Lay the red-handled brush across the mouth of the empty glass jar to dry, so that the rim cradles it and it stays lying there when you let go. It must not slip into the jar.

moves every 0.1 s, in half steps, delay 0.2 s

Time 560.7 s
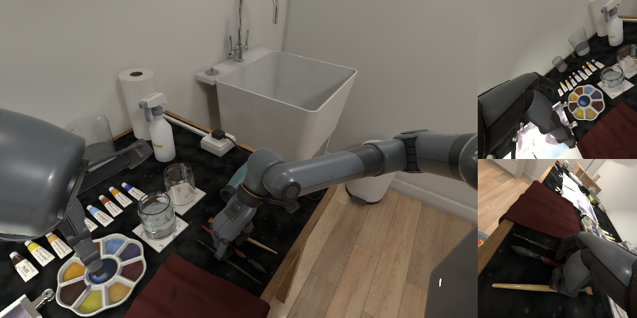C539 R498642337501600502421502439007t517530607i525562608m506544575r487540567e602588367 L443577298500600500581499442096t517513622i529394624m506393625r482393621e458534194

Ri500501501
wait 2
R501508501t500501500
R503504503t500505500i500497501
hold
R504506504i500496500
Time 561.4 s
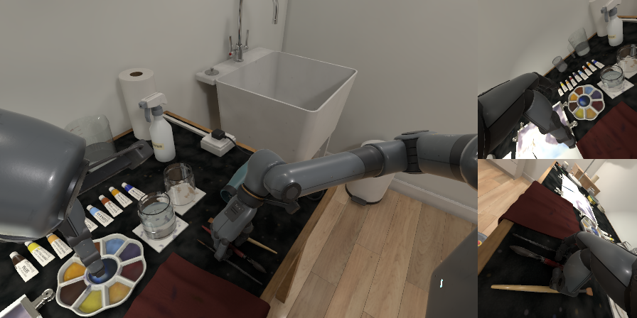C539 R497642337500600501421501439006t517530607i525562608m506544575r487540567e602589367 L443577298500600500581500442096t517513622i529394624m506393625r482393621e458534194

R505506506t500503500i500495500
R505506506i500495500
Rt500498500i500501500
R501502501t500500499i500499498m500500499r500500499
R501496501t501503498i500496498m500500497r500500497
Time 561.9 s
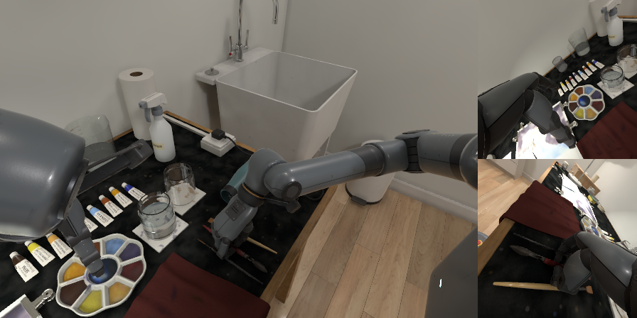C539 R498642337500600501421501439000t517535608i525557609m506544575r487540567e603588367 L443577298500600500581500442096t517513622i529394624m506393625r482393621e458534194

R501486501t501504498i500496498
R500478500t501505498i500496498m500500497r500500497
R500472500i500496498m500500497r500500497
R500464500m500500497r500500497
R500460500m500500497r500500497
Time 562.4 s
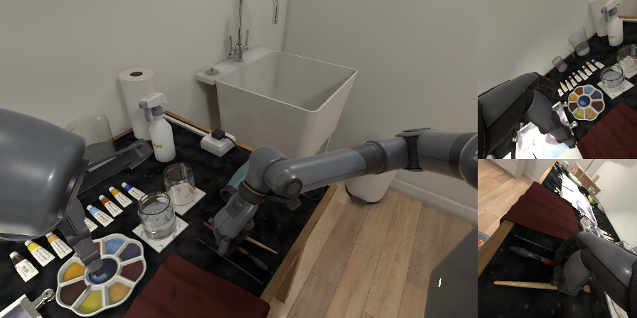C539 R498639338501600502421502439000t517535607i525556608m506544572r487540564e603587368 L443577298500600500581499442096t517513622i529394624m506393625r482393621e458534194

R501472499i500495498m500500497r500500497
Rm500500497
Rm500500497r500501498
hold
R499496501m500501498r500501499
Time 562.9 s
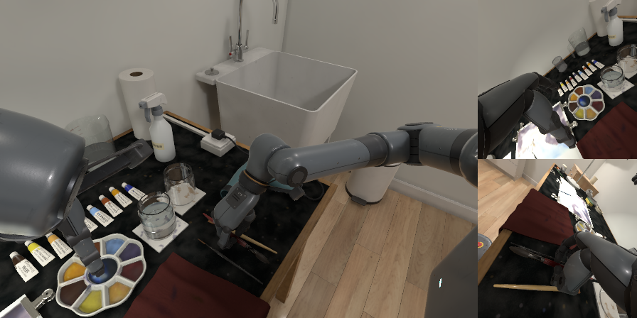C539 R498632338501600502421502439000t517535607i525556609m506544566r487540559e603584369 L443577298500600500581500442096t517513622i529394624m506393625r482393621e458534194

R496476504499500499500
R491452511r500501499
R478438523499500499500
R462434538499498499500
R447440555
